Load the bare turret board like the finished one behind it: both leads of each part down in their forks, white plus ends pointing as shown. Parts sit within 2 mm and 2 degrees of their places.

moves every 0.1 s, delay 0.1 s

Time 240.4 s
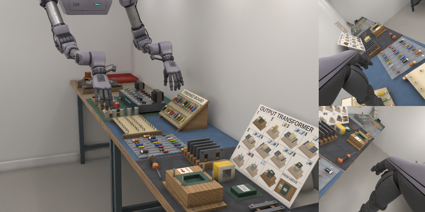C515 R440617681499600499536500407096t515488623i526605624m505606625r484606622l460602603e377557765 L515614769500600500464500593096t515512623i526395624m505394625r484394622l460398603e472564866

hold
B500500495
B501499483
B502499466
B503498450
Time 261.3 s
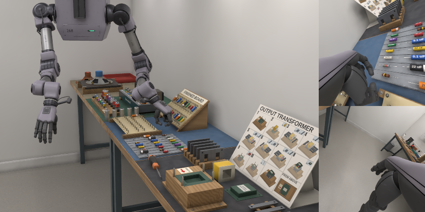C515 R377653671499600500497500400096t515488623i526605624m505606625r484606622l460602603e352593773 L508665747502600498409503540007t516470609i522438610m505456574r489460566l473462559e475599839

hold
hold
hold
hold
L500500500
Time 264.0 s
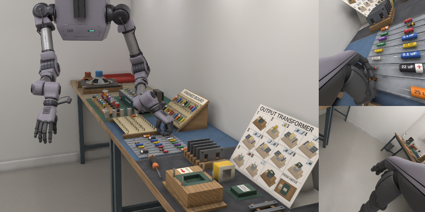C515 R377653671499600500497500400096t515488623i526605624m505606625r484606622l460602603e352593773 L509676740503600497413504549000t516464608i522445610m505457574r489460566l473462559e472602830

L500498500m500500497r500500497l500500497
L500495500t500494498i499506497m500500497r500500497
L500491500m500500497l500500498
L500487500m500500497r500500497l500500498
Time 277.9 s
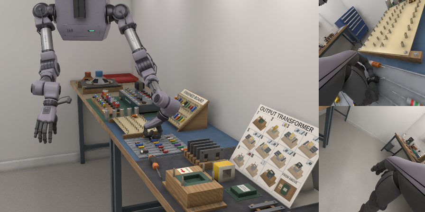C515 R377653671499600500497500400096t515488623i526605624m505606625r484606622l460602603e352593773 L492675724500600500597500475004t516469607i522444608m505457571r489460563l473462557e481590776

L500487500m500500497r500500497l500500498
L500482501500499500500i499507497m500500497l500500498
L499479503500497500500
L499480508501494500500m500500497r500499498l500499498
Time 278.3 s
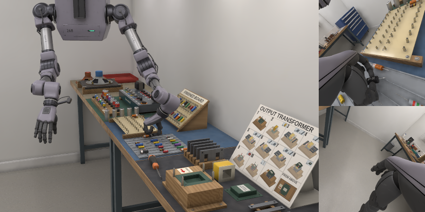C515 R377653671499600500497500400096t515488623i526605624m505606625r484606622l460602603e352593773 L492670724500600500597500475003t516469608i522444609m505457567r489460559l473462555e483591781

L497486512501491501500
L497492514501488501500
L496496516502485501500m500499499r500499498l500499498
L496499517502484501500
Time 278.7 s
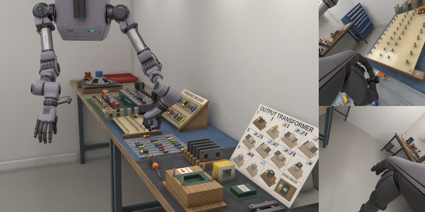C515 R377653671499600500497500400096t515488623i526605624m505606625r484606622l460602603e352593773 L491664728500600501599500487003t516469608i522444610m505457564r488459557l473461553e489593793

L495500519502483501500
L494500520501482501500
L495500521501482501500
L495500521502481500500
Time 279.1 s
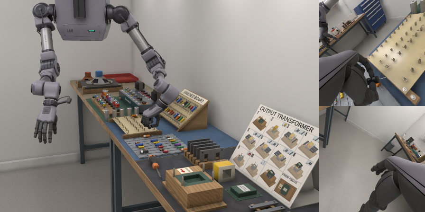C515 R377653671499600500497500400096t515488623i526605624m505606625r484606622l460602603e352593773 L488664736499600504599501511004t516469608i522444610m505456563r488458556l472460551e496591808

L495500520502481500500
L494500520502482501500
L495500520502482501500
L495501520502482500500
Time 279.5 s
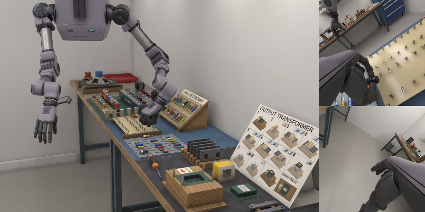C515 R377653671499600500497500400096t515488623i526605624m505606625r484606622l460602603e352593773 L486663744497600506593500537004t516469608i522444610m505456563r488458556l472460551e502587822

L495501521502482499500
L495500521502482499500
L495500520502482500500
L495500520502482500500
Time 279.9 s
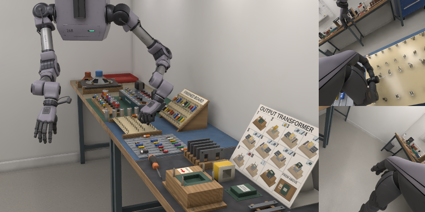C515 R377653671499600500497500400096t515488623i526605624m505606625r484606622l460602603e352593773 L484664753496600508580498560004t516469608i522444610m505456563r488458556l472460551e506581834

L495500520503482499500
L495500521503482499500
L494501520503482499500
L494501521503481499500
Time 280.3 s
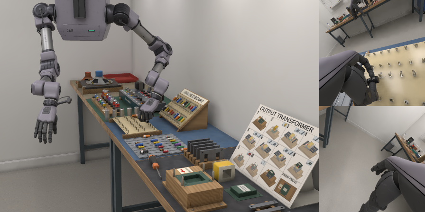C515 R377653671499600500497500400096t515488623i526605624m505606625r484606622l460602603e352593773 L482663761495599511562495578004t516469608i522444610m505456563r488458556l472460551e506576845

L494500520502481498500
L495500521502482498500
L495500520503482499500
L495500520503482499500
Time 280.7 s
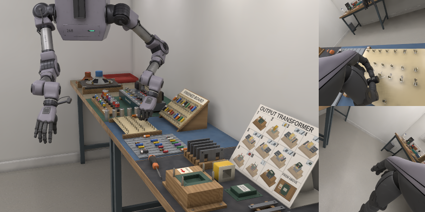C515 R377653671499600500497500400096t515488623i526605624m505606625r484606622l460602603e352593773 L479663770493599513539491591004t516469608i522444610m505456563r488458556l472460551e500575856

L494500520503482498500
L494500521503482498500
L494501521503481498500
L495500520503482497500t500494497m500499499r500499500l500499500
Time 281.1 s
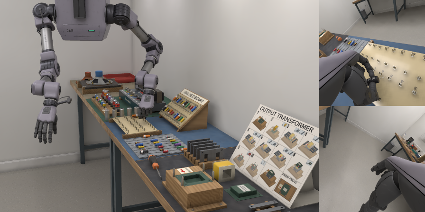C515 R377653671499600500497500400096t515488623i526605624m505606625r484606622l460602603e352593773 L477663778491598515514486598004t516469608i522444610m505456563r488458556l472460551e491574866

L495500520504482497500
L495500520504482498500
L495501520504482498500
L494501521503482497500
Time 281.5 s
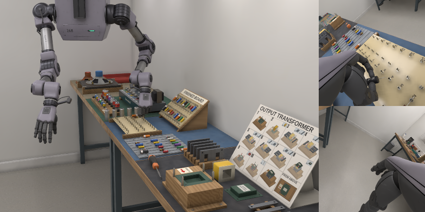C515 R377653671499600500497500400096t515488623i526605624m505606625r484606622l460602603e352593773 L474663787490598518488481597004t515469608i522444610m505455562r488457556l472460551e479575874

L494500520503482497500
L494500520504483497500
L495500519504483497500
L495501519504483497500
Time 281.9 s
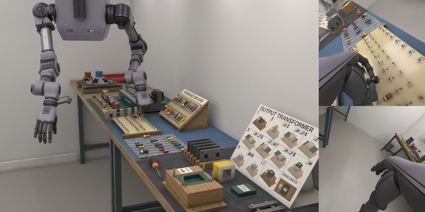C515 R377653671499600500497500400096t515488623i526605624m505606625r484606622l460602603e352593773 L472663795489597520463477590004t515469608i522444610m505455562r488457556l472459551e465574880

L496502517503484497500
L497502514503486498500
L497502511503488498500
L498501508502491498500
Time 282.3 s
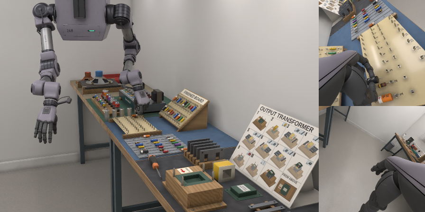C515 R377653671499600500497500400096t515488623i526605624m505606625r484606622l460602603e352593773 L470664802488597522443475578004t515469608i522444610m505455562r488457556l472459551e454574883

L498502505502493499500
L500501503501496499500
hold
L500500500
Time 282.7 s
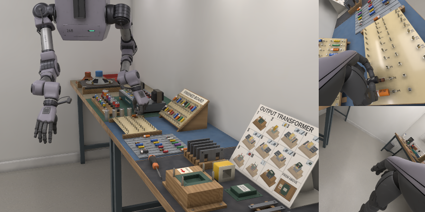C515 R377653671499600500497500400096t515488623i526605624m505606625r484606622l460602603e352593773 L469664804487596523434474571004t515469608i522444610m505455562r488457556l472459551e449574883

hold
hold
B500497500
B502485500
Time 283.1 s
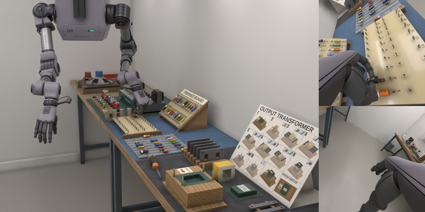C515 R377653671499600500497500400096t515488623i526605624m505606625r484606622l460602603e352593773 L469664804487597523434475571004t515469608i522444610m505455562r488457556l472459551e449574883

B505469500
B507456501
B508450501
B507453501
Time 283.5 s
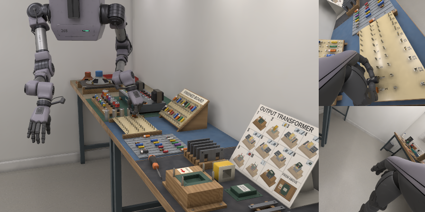C515 R370653670499600500497500400096t515488623i526605624m505606625r484606622l460602603e341593772 L462664804487597523434475571004t515469608i522444610m505455562r488457556l472459551e438574882

L501500501 B506464500
B503481500
hold
hold
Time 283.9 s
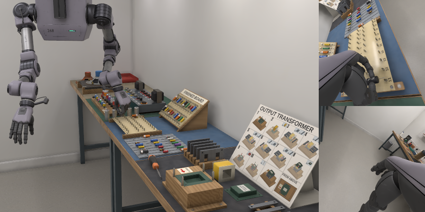C515 R350653668499600500498500400096t515488623i526605624m505606625r484606622l460602603e325593769 L442665801487597523434475571004t515469608i522444610m505455562r488457556l472459551e422574880

hold
hold
hold
hold
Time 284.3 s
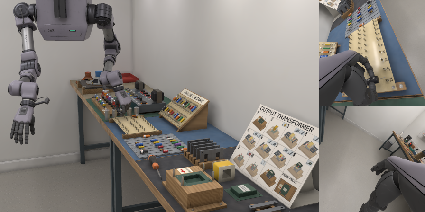C515 R352653668499600500498500400096t515488623i526605624m505606625r484606622l460602603e326593770 L444665801487597523434475571004t515469608i522444610m505455562r488457556l472459551e423574880

hold
hold
L499504500498502501500
L498507501497503502500
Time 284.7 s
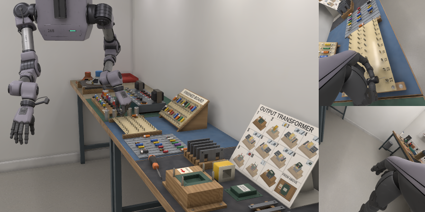C515 R352653668499600500498500400096t515488623i526605624m505606625r484606622l460602603e326593770 L443665801487597523434475571004t515469608i522444610m505455562r488457556l472459551e423574880

L498509501496504503500
L498509500496504503500
L498507500
L499505500t502494499i500507496
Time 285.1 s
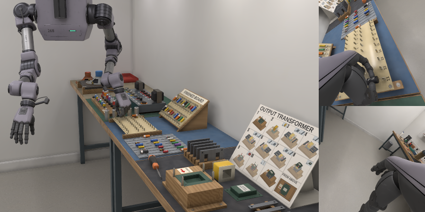C515 R352653668499600500498500400096t515488623i526605624m505606625r484606622l460602603e326593770 L443668801485597518439476576004t515469608i522444610m505455562r488457556l472459551e425573880

L500504500
L500504500
L500504500
L500504500
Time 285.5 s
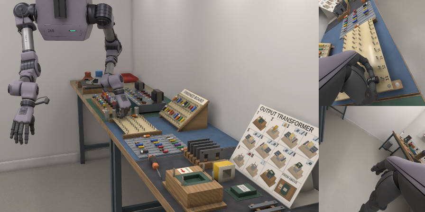C515 R352653668499600500498500400096t515488623i526605624m505606625r484606622l460602603e326593770 L442670801485597518439476576004t515469609i522444610m505455562r488457556l472459551e425574880

L500503500
L500502500
hold
hold
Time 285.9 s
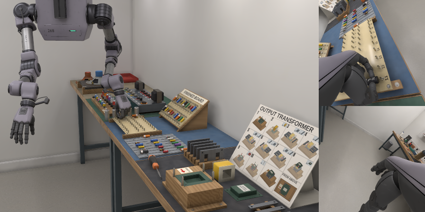C515 R352653668499600500498500400096t515488623i526605624m505606625r484606622l460602603e326593770 L442671801485597518439476576004t515469609i522445610m505455562r488457556l472459551e425574879

hold
Lt501497499i500503498
Lt500501500i500501500
Li500499500
Lt500501500
Lt500501500i500498500
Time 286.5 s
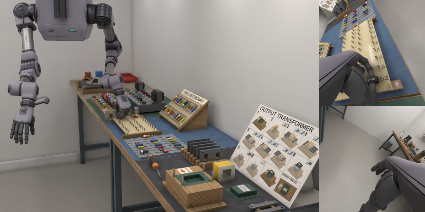C515 R352653668499600500498500400096t515488623i526605624m505606625r484606622l460602603e326593770 L442671801485597518439476576006t515471609i522443610m505455562r488457556l472459551e425574879

Lt500501500i500498500
L500501500t500505500i500495500
Li500495500
Lt500502500i500495500
Lt500499500i500495501
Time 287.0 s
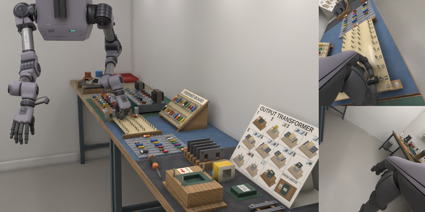C515 R352653668499600500498500400096t515488623i526605624m505606625r484606622l460602603e326593770 L442671801485597518439476576012t515475608i522440609m505455562r488457556l472459551e425575879

L500498500t500497500
L500495500
L500489500i500499501m500500501r500501501l500500501
L500484499t501499500m500501505r500502505l500501504
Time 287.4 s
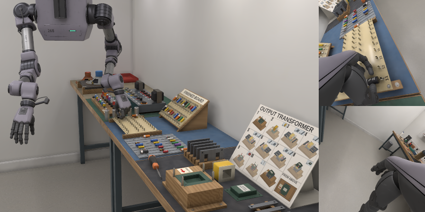C515 R352653668499600500498500400096t515488623i526605624m505606625r484606622l460602603e326593770 L442670801485597518439476576012t515472608i522436610m505455562r488457556l472459551e425574880

L502483493500499500500t501499500m500502507r500501505l501503505
L506487482499497499500t501499500m500502508r500501505l501502506
L510492470499495497500t500499500i500500499m500500506r500501505
L513497462498494496500m500500504r500501505l500500503
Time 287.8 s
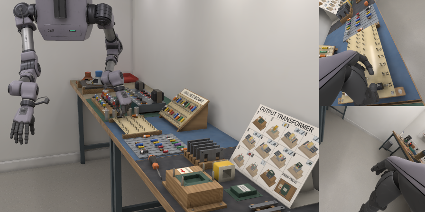C515 R352653668499600500498500400096t515488623i526605624m505606625r484606622l460602603e326593770 L444664797485597517437478574009t516471608i522436610m505457570r489459561l473462557e426573880

L514499457498493496500m500500503
L516500454498492496500
L517500451498492496500
L517500451498492496500
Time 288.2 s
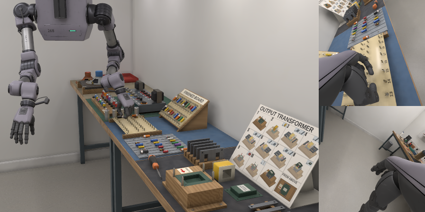C515 R352653668499600500498500400096t515488623i526605624m505606625r484606622l460602603e326593770 L451663778489599513428483568009t515471609i522436609m505457574r489460566l473462559e430585869

L516500451498492496500
L516500451497492496500
L517500450497492496500
L517499451497492496500
